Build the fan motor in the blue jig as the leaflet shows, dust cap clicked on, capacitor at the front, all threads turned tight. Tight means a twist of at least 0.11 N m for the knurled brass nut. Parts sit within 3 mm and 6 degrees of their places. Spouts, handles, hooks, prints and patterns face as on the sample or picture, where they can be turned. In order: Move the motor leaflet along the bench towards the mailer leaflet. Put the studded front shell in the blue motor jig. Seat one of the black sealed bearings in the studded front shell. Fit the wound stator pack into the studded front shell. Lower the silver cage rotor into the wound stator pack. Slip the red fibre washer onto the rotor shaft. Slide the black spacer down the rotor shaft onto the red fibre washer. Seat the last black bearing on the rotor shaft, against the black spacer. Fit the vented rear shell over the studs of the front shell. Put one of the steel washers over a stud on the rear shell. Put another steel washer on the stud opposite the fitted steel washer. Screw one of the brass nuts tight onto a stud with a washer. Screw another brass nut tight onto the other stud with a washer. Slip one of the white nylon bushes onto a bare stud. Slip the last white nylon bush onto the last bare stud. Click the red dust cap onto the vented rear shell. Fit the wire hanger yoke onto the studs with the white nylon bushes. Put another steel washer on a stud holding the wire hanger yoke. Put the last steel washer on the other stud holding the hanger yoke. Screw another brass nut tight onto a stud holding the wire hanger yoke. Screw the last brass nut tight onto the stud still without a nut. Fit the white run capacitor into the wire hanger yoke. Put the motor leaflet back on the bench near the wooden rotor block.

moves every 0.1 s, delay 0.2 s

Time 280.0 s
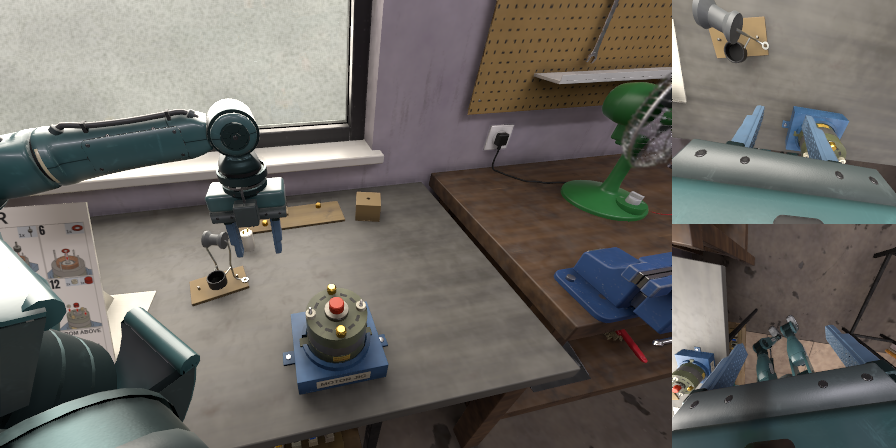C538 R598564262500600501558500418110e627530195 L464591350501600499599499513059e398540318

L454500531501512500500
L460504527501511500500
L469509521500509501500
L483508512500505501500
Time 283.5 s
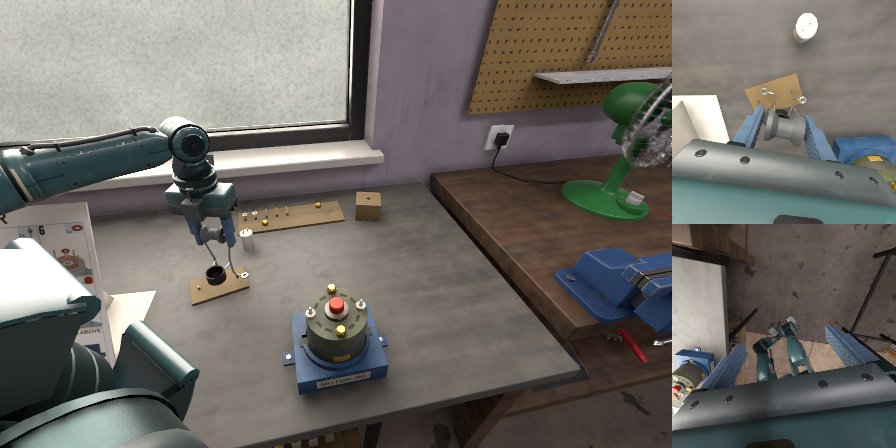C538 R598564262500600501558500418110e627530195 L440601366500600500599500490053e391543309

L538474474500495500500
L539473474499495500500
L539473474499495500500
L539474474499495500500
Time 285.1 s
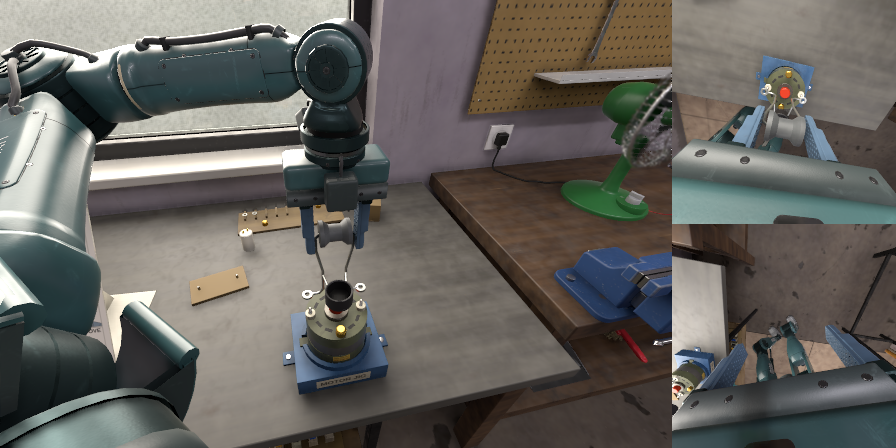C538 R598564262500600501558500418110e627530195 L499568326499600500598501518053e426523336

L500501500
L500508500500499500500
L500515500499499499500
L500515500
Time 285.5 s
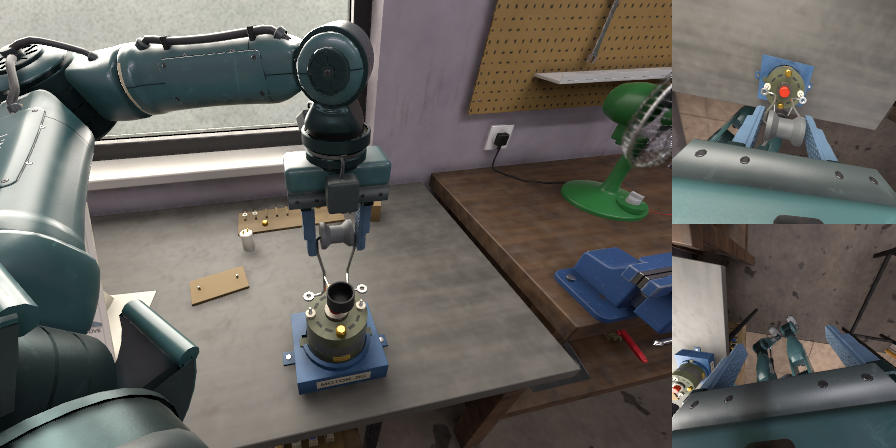C538 R598564262500600501558500418110e627530195 L500569326499600500598501518053e426523336

L500511500
L500507500
L500507500
L500508501
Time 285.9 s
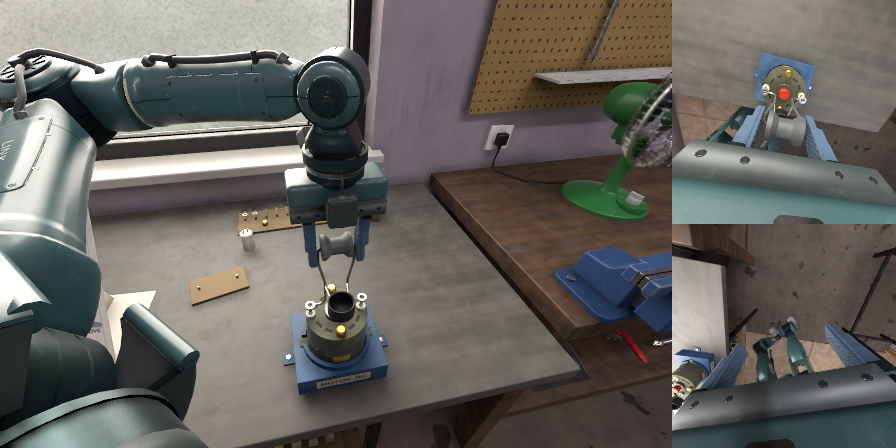C538 R598564262500600501558500418110e627530195 L500574326500600499598500519053e425526336

L499509500
L500506500
L500502500
hold
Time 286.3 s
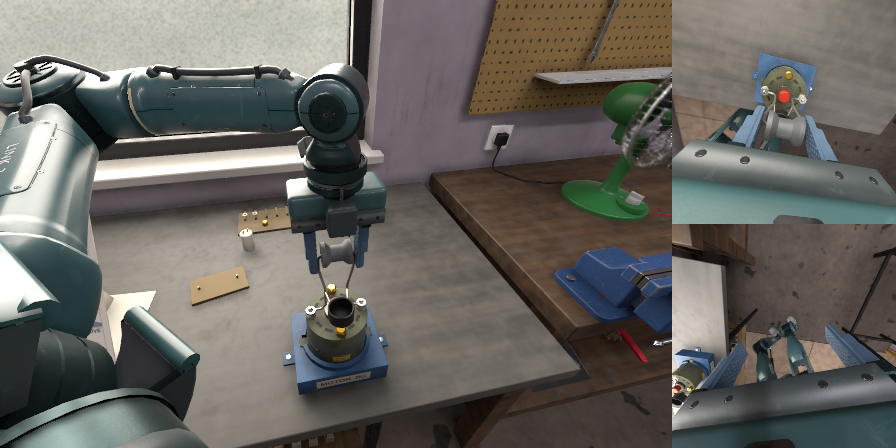C538 R598564262500600501558500418110e627530195 L500578326500600499598500519053e425527336

hold
L500501500500500500510
L500501500500500500509
hold
hold
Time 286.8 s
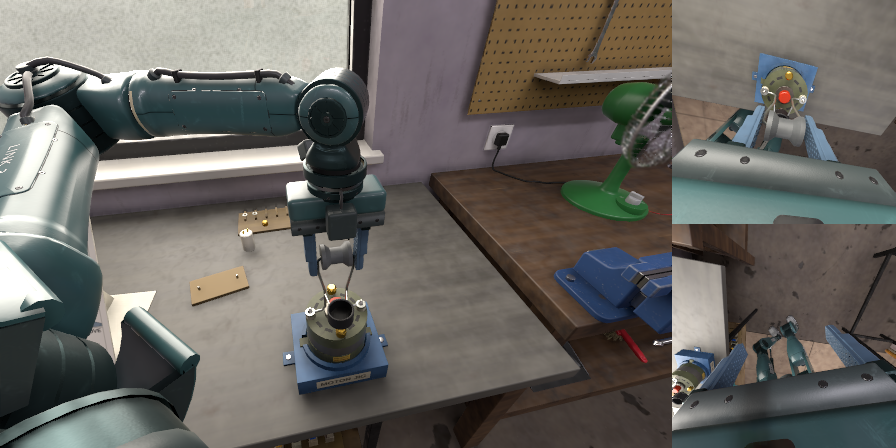C538 R598564262500600501558500418110e627530195 L500578326500600499598500519053e425527336

L500490500
L500473500
L495463508502499500500
L487466520504496501500e490490493
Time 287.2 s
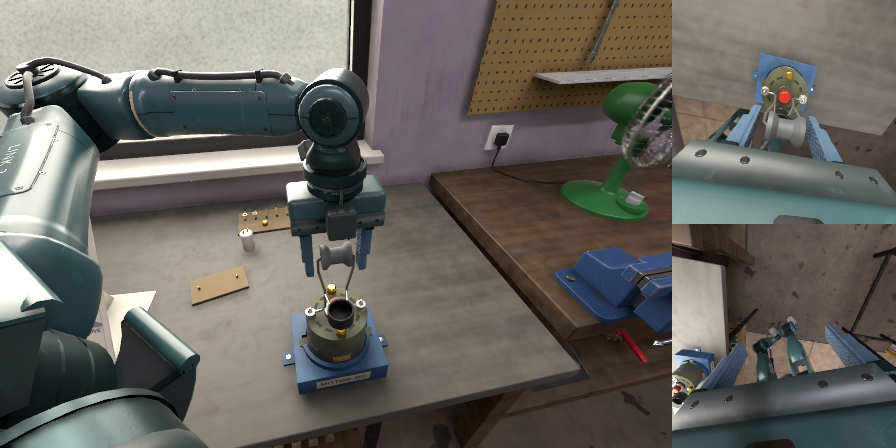C538 R598564262500600501558500418110e627530195 L499577326500600499598500519062e425527336

L478481532506493502460e483497491
L473502540507492502460e478508491
L471517545507492502461e477514491
L471523545507491503500
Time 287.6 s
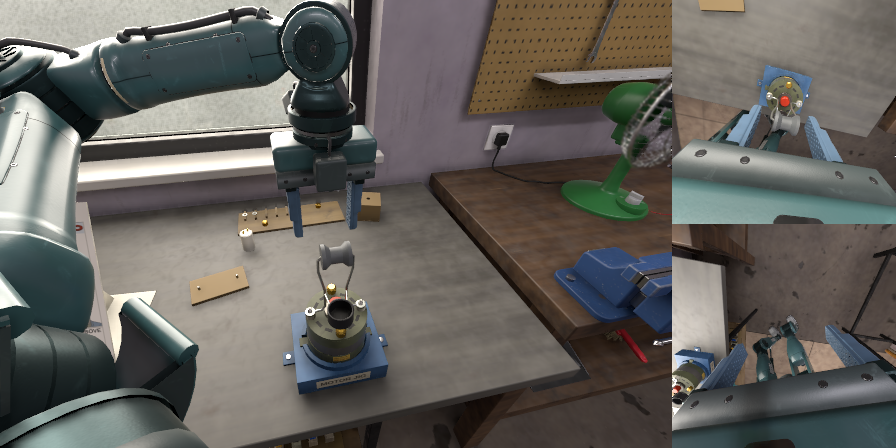C538 R598564262500600501558500418110e627530195 L495564333499600504597500524059e422523334

L471524544508491503500
L471525544508491503500
L472525543508492503500
L472526544508492504500
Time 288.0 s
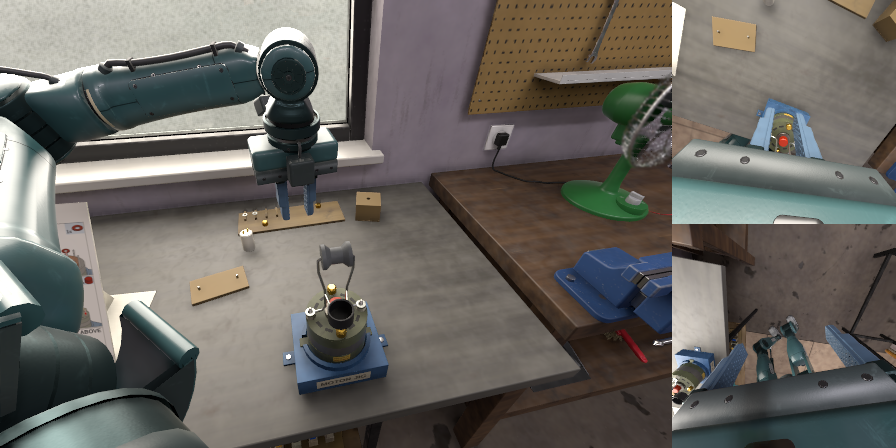C538 R598564262500600501558500418110e627530195 L483573351494599513593500536023e413530330

L472525543508492504500
L472525543507491503500
L472524543507491503500e498505499
L472525543507492504500e501502501
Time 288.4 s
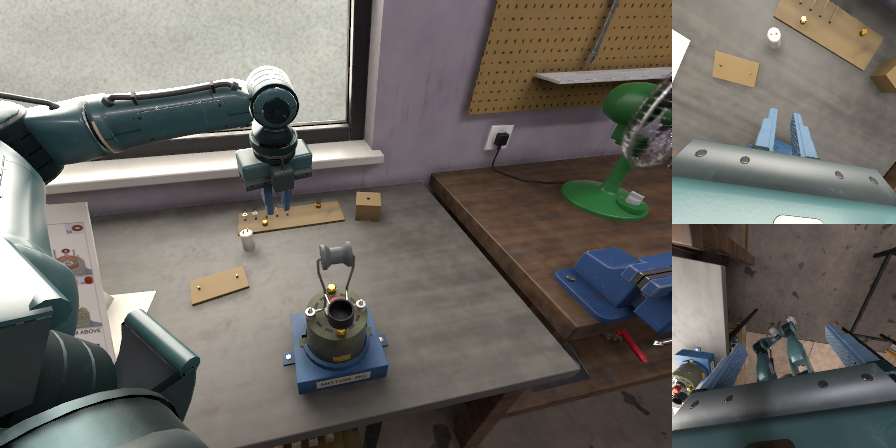C538 R598564262500600501558500418110e627530195 L471583369487597523588501547020e409535328

L473524543507492505500
L473525544507492505500
L473525544507492505500
L473525543507492505500
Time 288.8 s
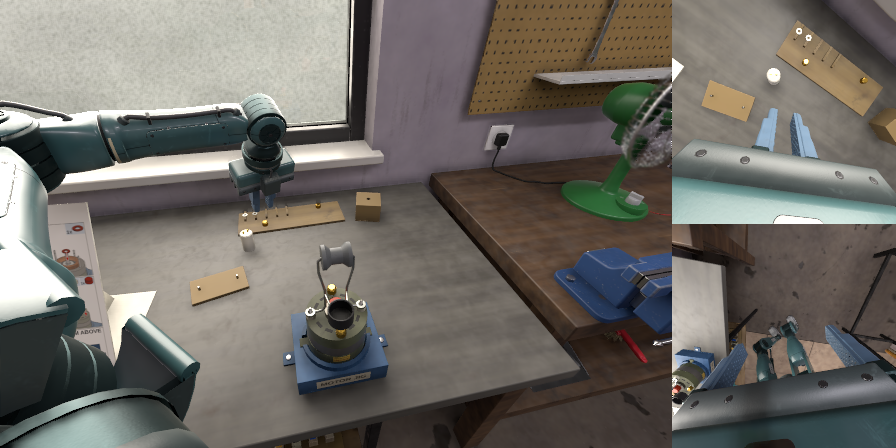C538 R598564262500600501558500418110e627530195 L459594387479593529582501557020e409537328

L473524544507491505500
L473524544507492505500
L473525544506492505500
L474525543506492505500e533510517
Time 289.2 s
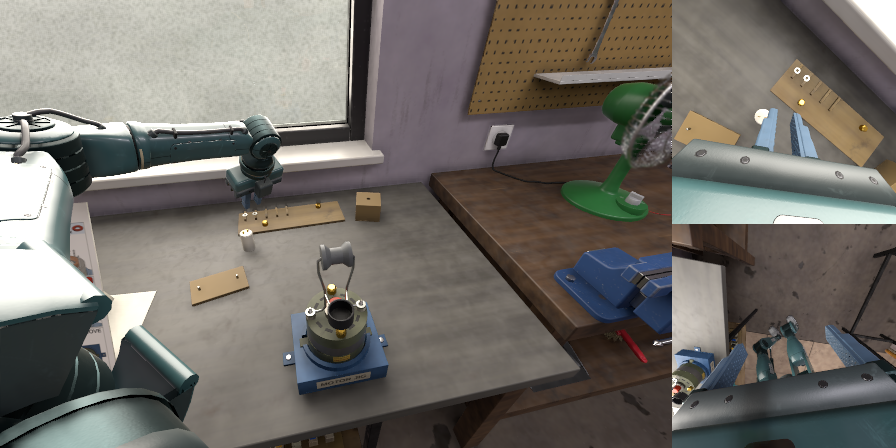C538 R598564262500600501558500418110e627530195 L447604405468589534574501567020e415540333

L478525538505493504500
L483525530505494504500
L490520519
L497510508502499501500
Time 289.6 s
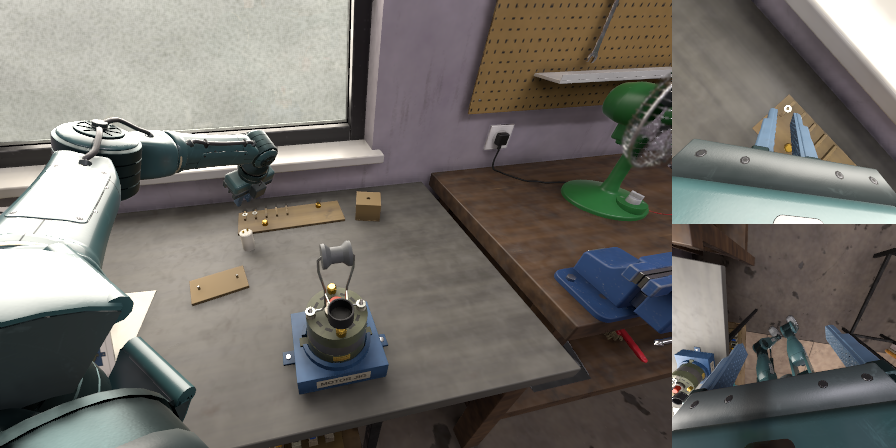C538 R598564262500600501558500418110e627530195 L435614422458583536566501575020e427544339

hold
hold
hold
hold
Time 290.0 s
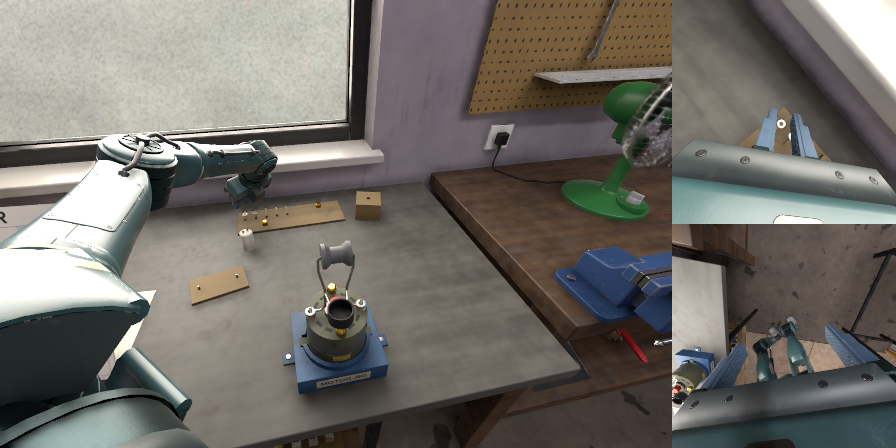C538 R598564262500600501558500418110e627530195 L432619427455581537563500578020e434548341

hold
L501500501
hold
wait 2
L500510500
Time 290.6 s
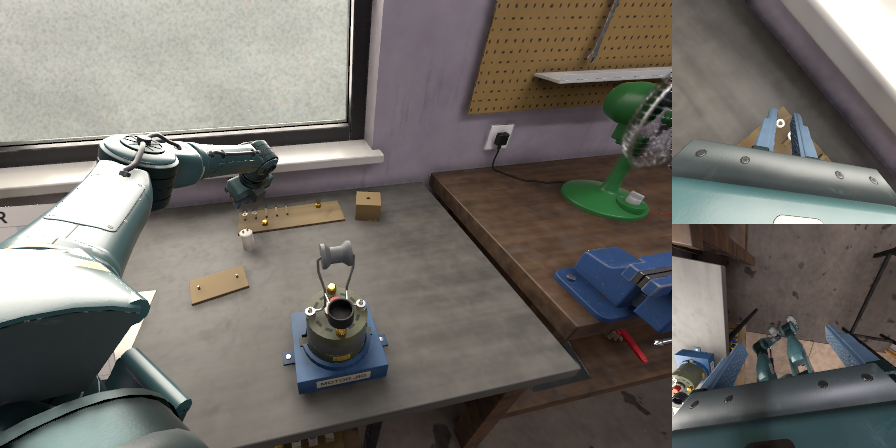C538 R598564262500600501558500418110e627530195 L433619428455581537563500578020e434549341

L501519500
L501521500
L500517500
L500510500
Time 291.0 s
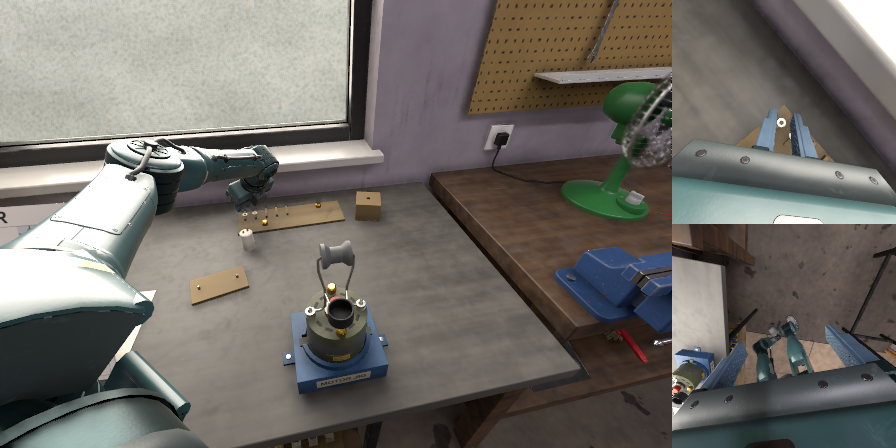C538 R598564262500600501558500418110e627530195 L433623428455581537563500577020e436551341

L500505500
hold
hold
L500500500500500500491
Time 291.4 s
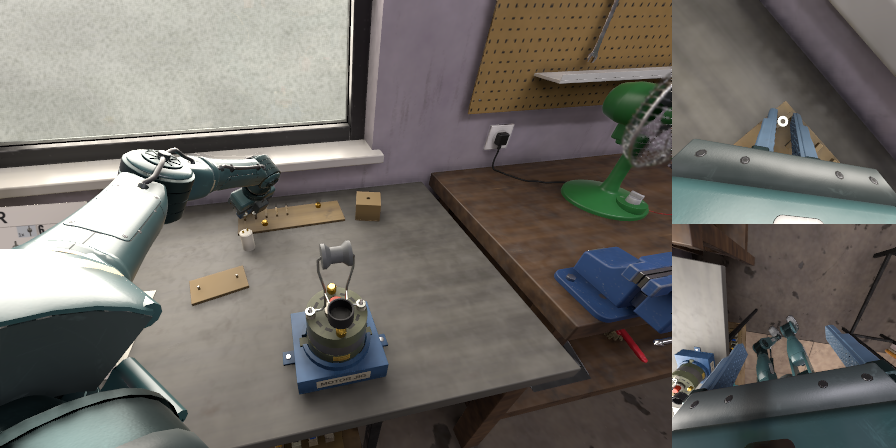C538 R598564262500600501558500418110e627530195 L433628428455581537563500578020e438554341

hold
hold
hold
hold
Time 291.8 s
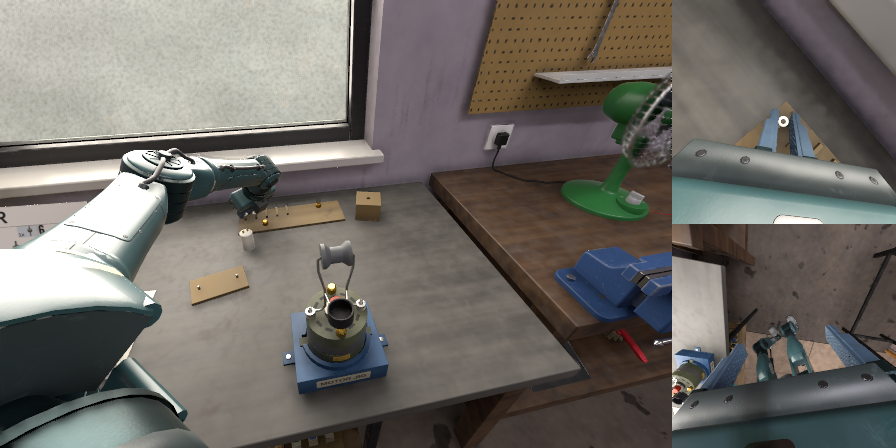C538 R598564262500600501558500418110e627530195 L433628428455581537563500578015e438554341

hold
L501491499
L504480497499498500500
L515470488500493500500
L529468477500489500500
L536470471500486500500e503481503
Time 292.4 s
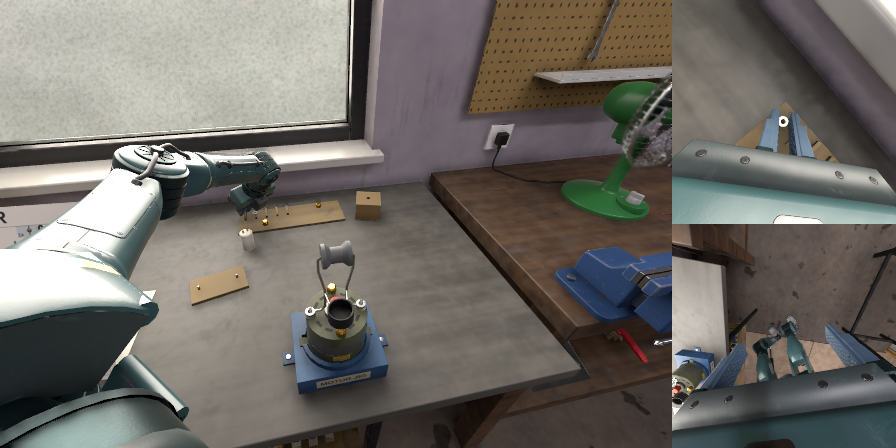C538 R598564262500600501558500418110e627530195 L434624427454581536563500578014e436551341

L539474468499484500500e511483504
L541476466499483500500e515487505
L541476464499483500500e517488504
L540475464500483500500
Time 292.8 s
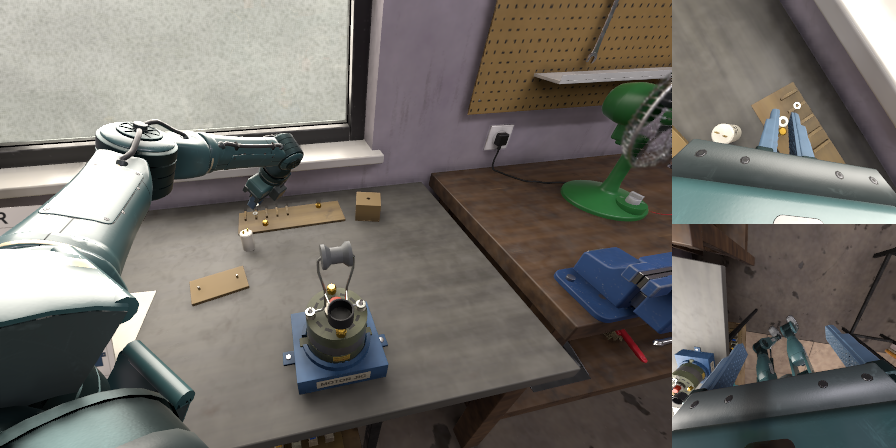C538 R598564262500600501558500418110e627530195 L447612416449581528547500588014e436544342

L539475463500483500500
L538476461499482500500
L538475460499482500500
L536475459499482500500e519485501
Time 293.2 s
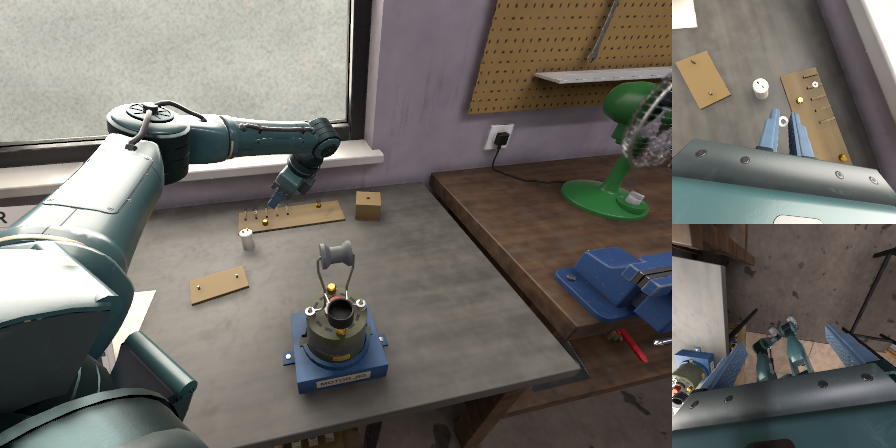C538 R598564262500600501558500418110e627530195 L464601401444581515525500597014e442539343

L536475458499482500500e523476500
L534475457499483500500e522472498
L534475455499483500500e521471496
L531475454500482500500e518473495
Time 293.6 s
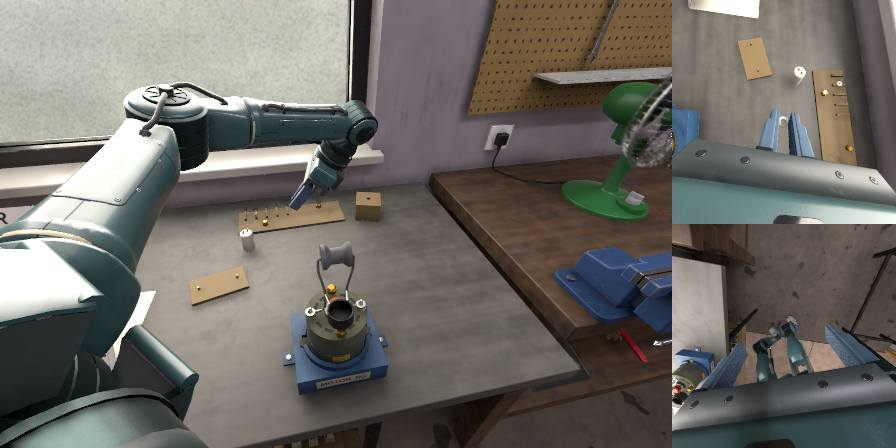C538 R598564262500600501558500418110e627530195 L479591385442581500500500600014e450533343

L529475454500482500500e516473493
L529475453499482500500e514477493
L529475453499482500500e513482494
L529476452499482500500e512480492
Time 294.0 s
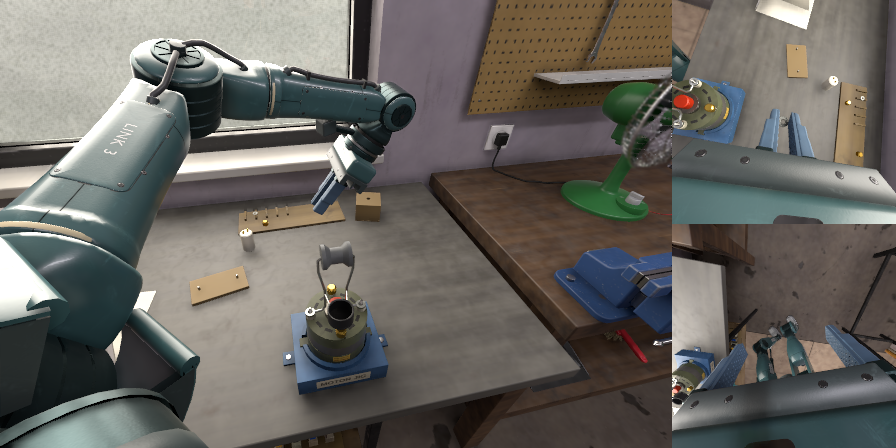C538 R598564262500600501558500418110e627530195 L492580366443581486476500597014e457521341

L529478450499482500500e511479491
L528482448499481500500e509483492
L526489449500482499500e506488494
L520504459500485499500
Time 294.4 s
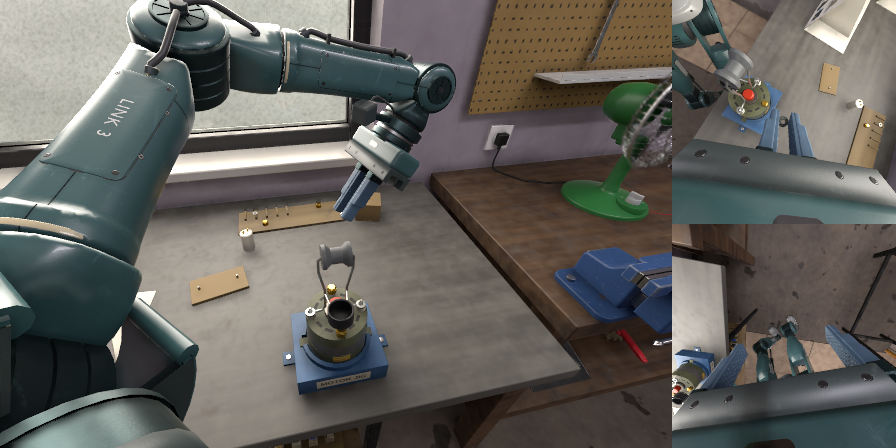C538 R598564262500600501558500418110e627530195 L503571346448581472452500588014e462513338

L513519471499490500500
L507530485499494500500
L503535495
L501536499
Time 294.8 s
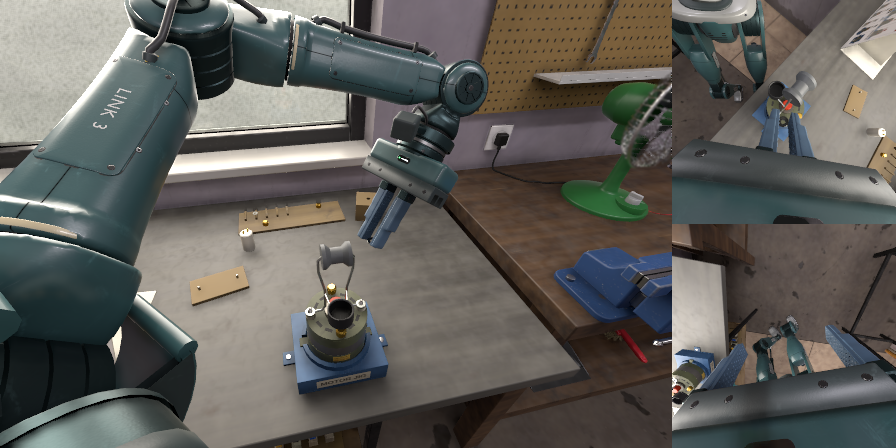C538 R598564262500600501558500418110e627530195 L512571329455581462435500576014e464511337

L500536500
L500534501
L500531500
L501520500
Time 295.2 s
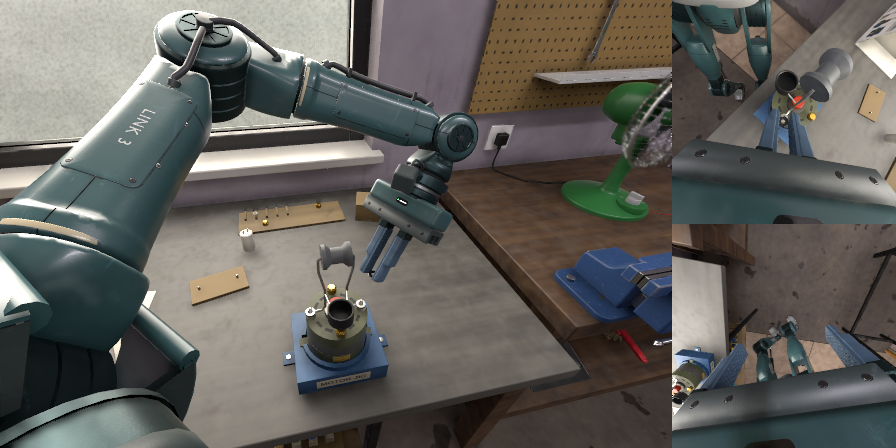C538 R598564262500600501558500418110e627530195 L512586327456581460434500575014e466518339

hold
hold
hold
hold
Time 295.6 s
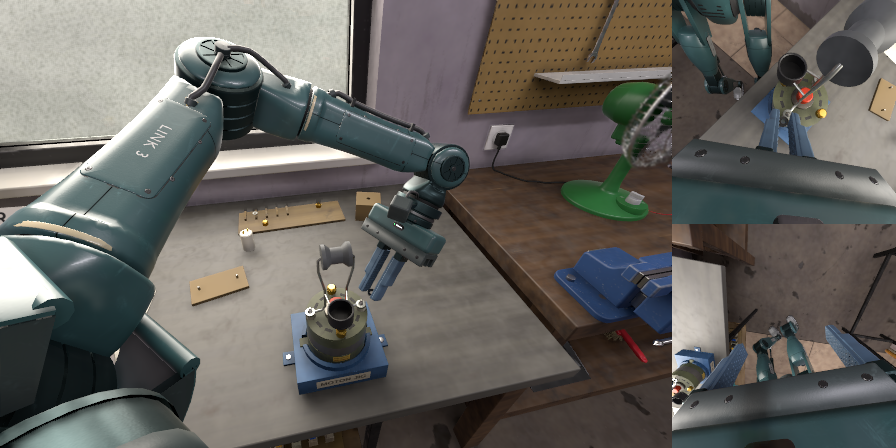C538 R598564262500600501558500418110e627530195 L513594327456581461434500575014e467522340

hold
L499499500
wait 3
L493502498
L488504497
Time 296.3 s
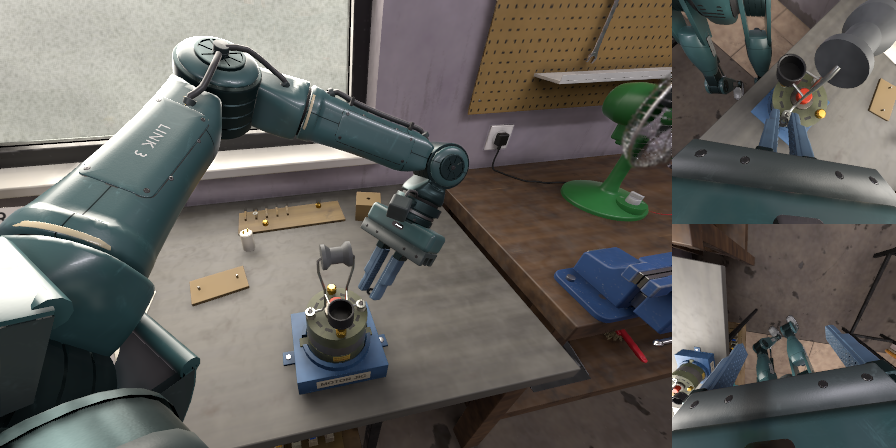C538 R598564262500600501558500418110e627530195 L512594328456581461434500575014e467522340

L489505497
L495506499
L499507500
L500507500
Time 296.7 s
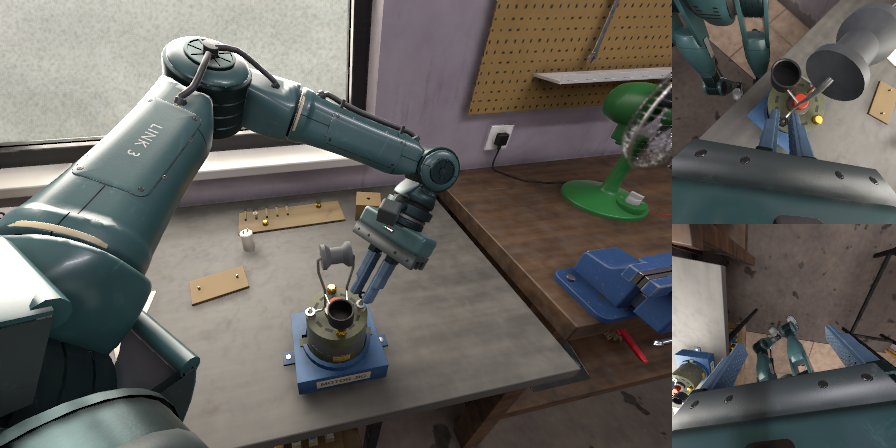C538 R598564262500600501558500418110e627530195 L509595327456581460434501575014e464522341

L500506500
L500506500
hold
hold
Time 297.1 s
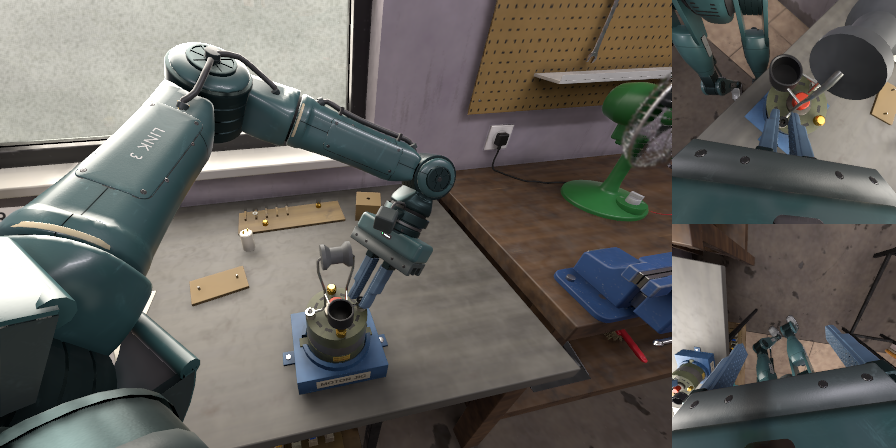C538 R598564262500600501558500418110e627530195 L508598326456581460434500575014e464524341

hold
L500502500500500500510
L500502500500500500504
L501497500
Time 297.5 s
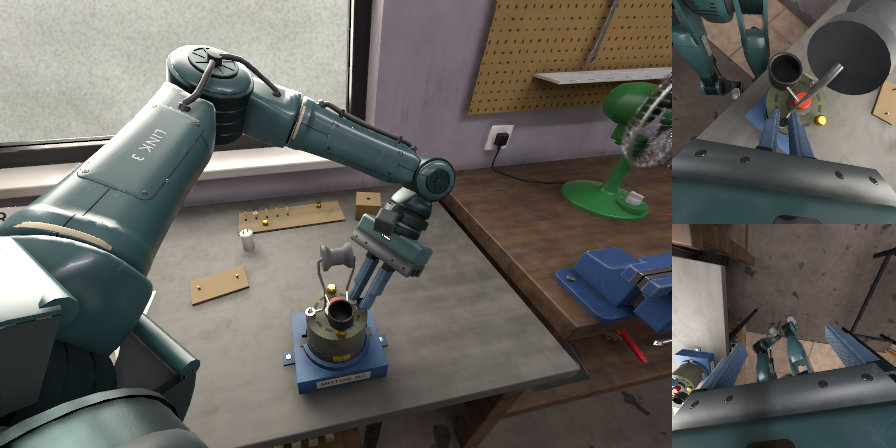C538 R598564262500600501558500418110e627530195 L508599327456581460434501575014e464524341

L501488500
L500478500e496486497
L499470500
L500465500
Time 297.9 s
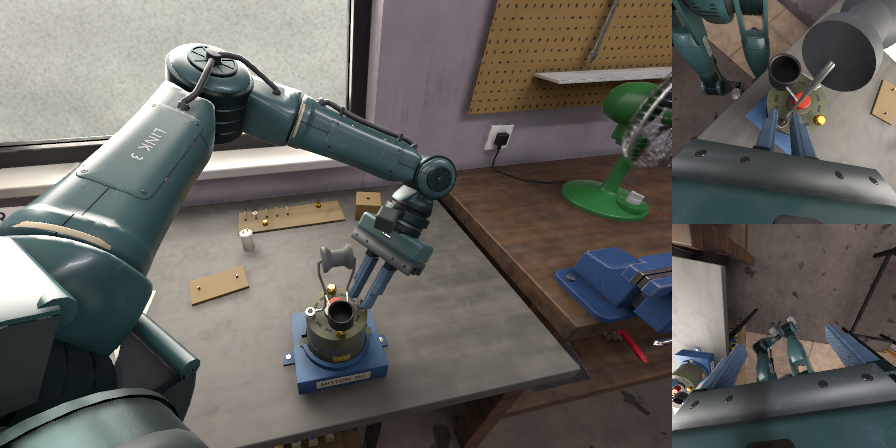C538 R598564262500600501558500418110e627530195 L509597326456581460434501575018e464524341

L500463500
L500463500
L500464500e496484494
L499463502500501500500e497482493
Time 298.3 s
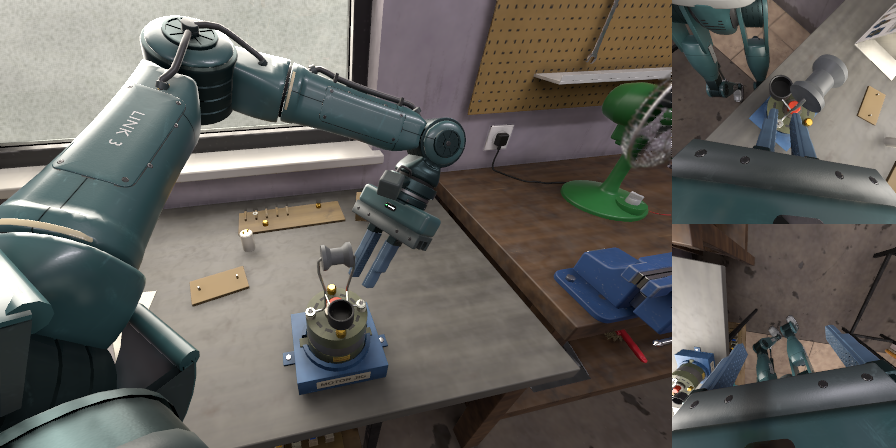C538 R598564262500600501558500418110e627530195 L509583327456581461434501575018e461517340

L498461506500503500500e497482492
L494469516500508499503
L489487529501514499503
L486505538501517499500
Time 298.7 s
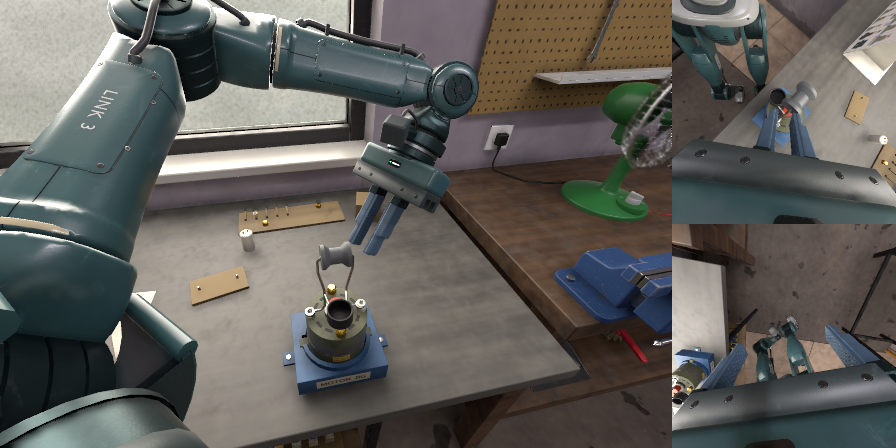C538 R598564262500600501558500418110e627530195 L508568328456581461435501576018e460510337

L484514540501519499500e498508504
L483518539501519499500e497502501
L481519539501520498500e495500500
L482519539501520498500e492504502
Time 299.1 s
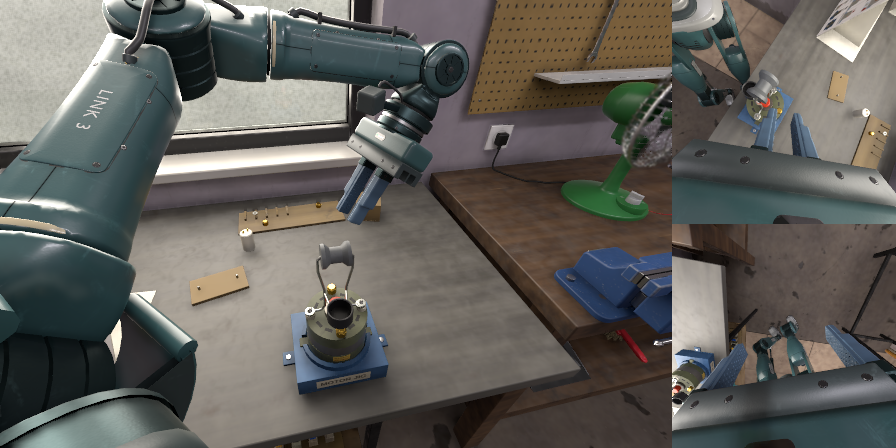C538 R598564262500600501558500418110e627530195 L503566341450582473454501589021e458511337

L482520539501520498500e490509504
L482521539501520498500e489510504
L482520538501519498500e488509503
L481519538500519498500e486513504
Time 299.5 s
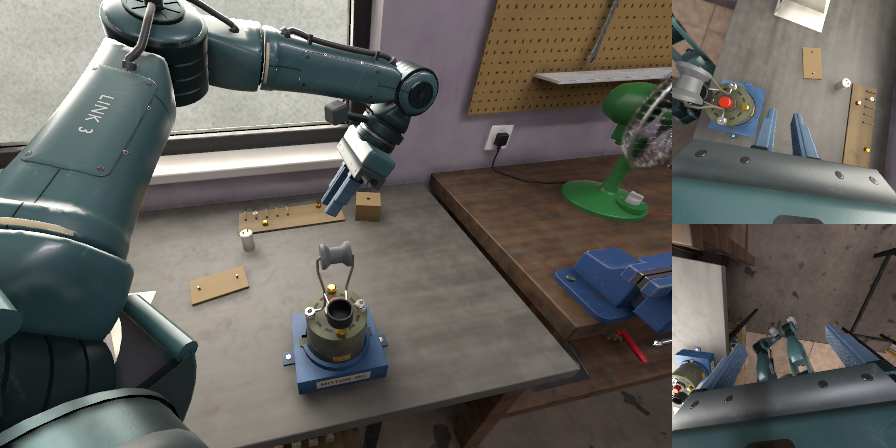C538 R598564262500600501558500418110e627530195 L495575358447584488481501598021e456513338

L481520538500519498500
L480520538500520497500
L479519536500520497500
L477519535500519498500
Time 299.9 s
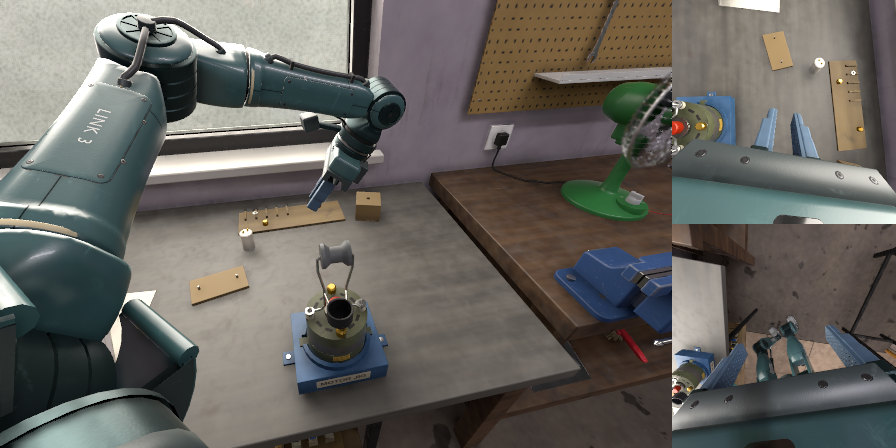C538 R598564262500600501558500418110e627530195 L487583374449586503508501600021e450518340

L476521535500519498500
L475520534500519498500e476520501
L474520533500519498500e475519499
L473520533500520498500e478515498
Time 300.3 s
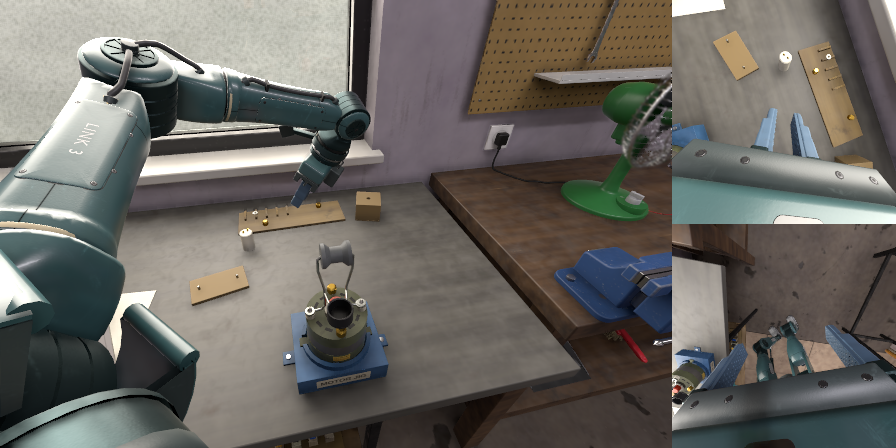C538 R598564262500600501558500418110e627530195 L478591389454588516535501594021e442523340

L473519533499520498500
L472519532499520498500
L472520531499519498500
L470520530499519499500
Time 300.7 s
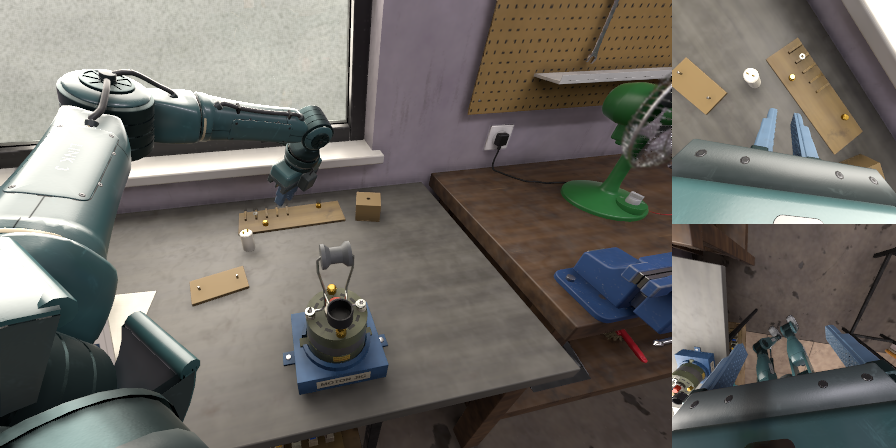C538 R598564262500600501558500418110e627530195 L467600403463589527560501580021e433530340

L469520530499519499500
L469520530499519499500
L468520529499520499500
L471521527499518499500
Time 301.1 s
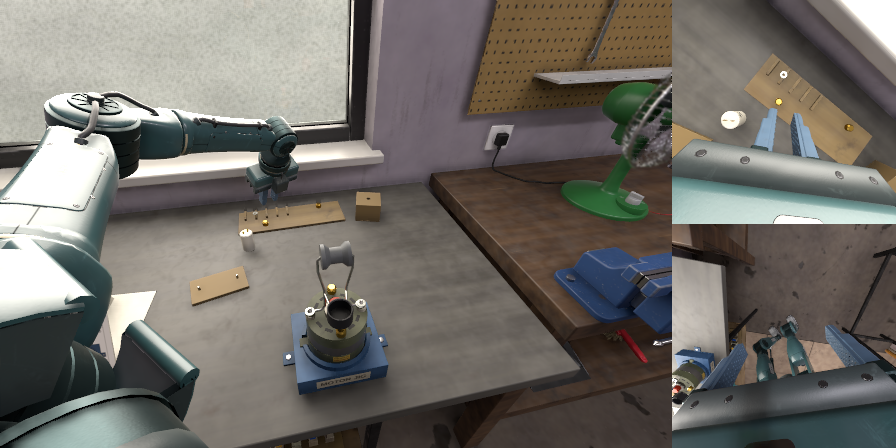C538 R598564262500600501558500418110e627530195 L454608416474590534579500561021e428536339

L477523522499514499500
L486519514499510499500
L494510506
hold
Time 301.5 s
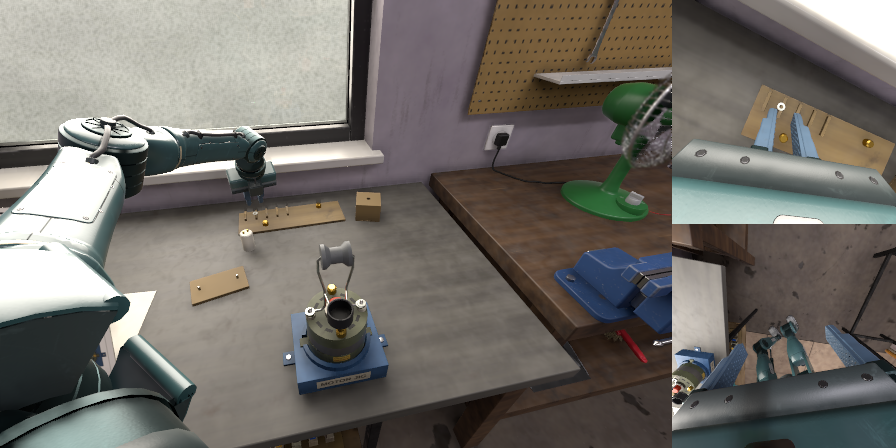C538 R598564262500600501558500418110e627530195 L442617427484591537592500540021e428544339

hold
hold
hold
L501510501
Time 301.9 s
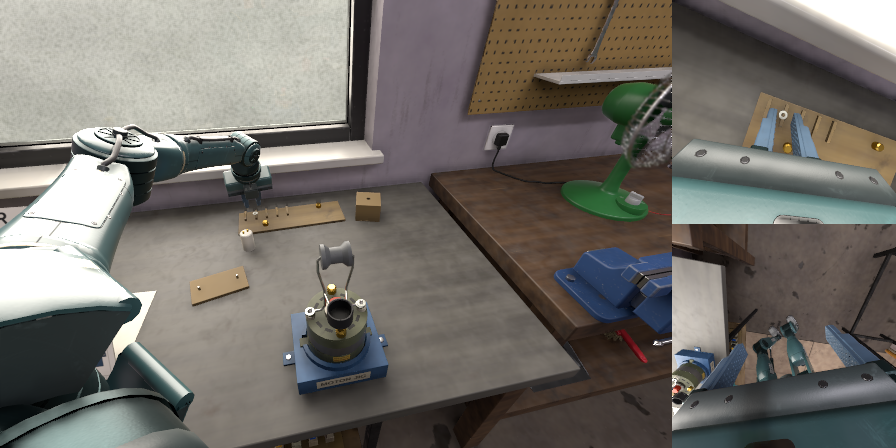C538 R598564262500600501558500418110e627530195 L441620428486592537594500535021e429546339

L501519501
L502522501e510510502
L501517501e509507502
L500510500
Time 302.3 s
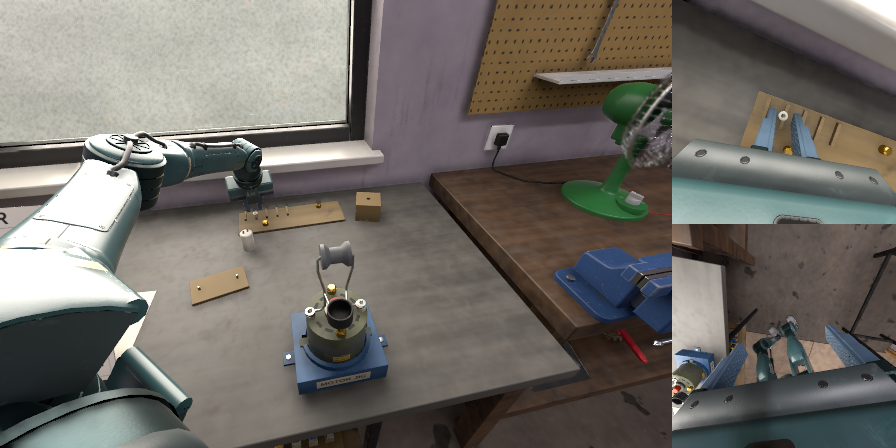C538 R598564262500600501558500418110e627530195 L441625428486592537593500536021e430548340

L500506499
hold
hold
L500500501500500500489
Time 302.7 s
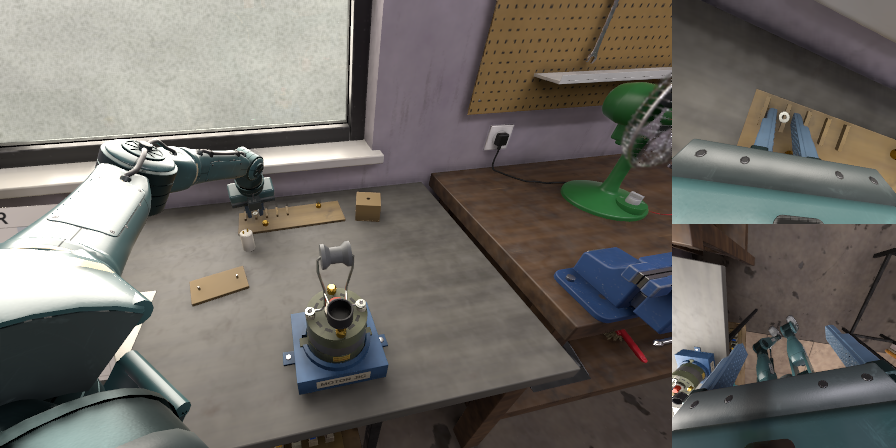C538 R598564262500600501558500418110e627530195 L441629428486592537593500536021e433550340

hold
L500500500
hold
hold
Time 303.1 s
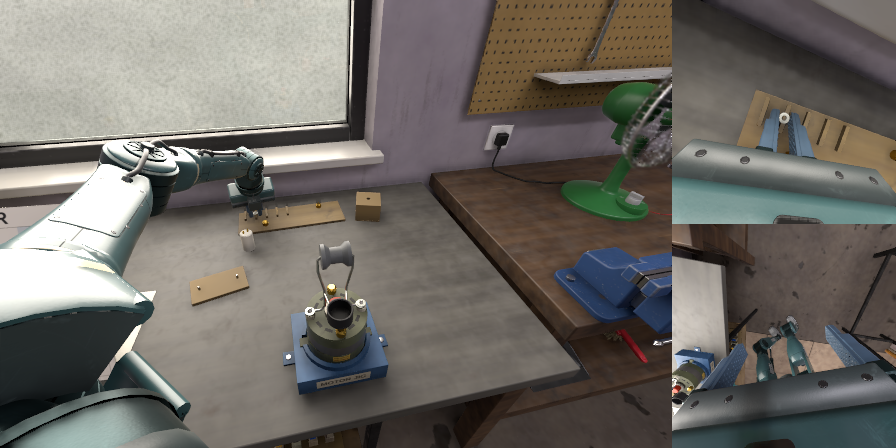C538 R598564262500600501558500418110e627530195 L441629429486592537593499536014e433550340

hold
L500491499
L502481497500502500500
L508471487500507500500
L516468476500512500500
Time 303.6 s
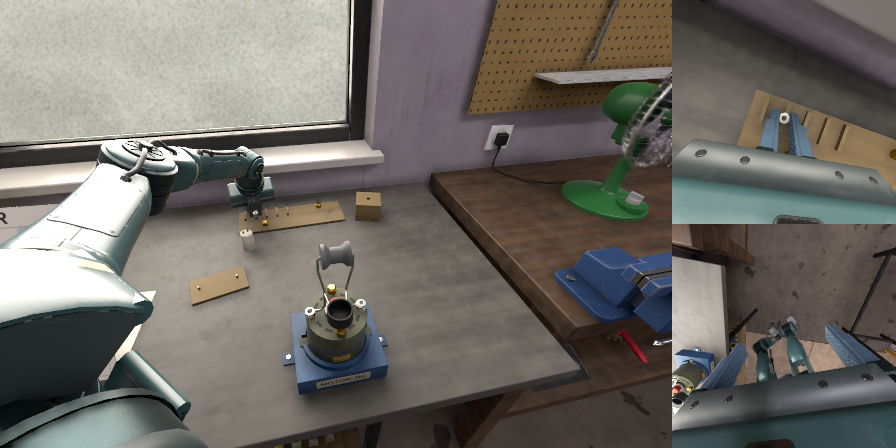C538 R598564262500600501558500418110e627530195 L441628428486592537593500536014e432549340

L521472466500516500500
L524480462500518500500
L525485461499519500500e471491482
L526487461499519500500e476495484
